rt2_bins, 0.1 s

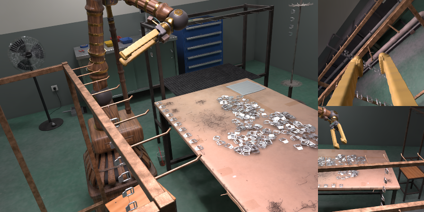R 639 100 1334, 23 -92 -33, -76 4 -65, 40. Camera 1716 -97 1625, -86 25 -45, 34 93 -12

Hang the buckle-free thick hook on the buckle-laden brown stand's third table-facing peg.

0 128 131 129 128 128 128 182
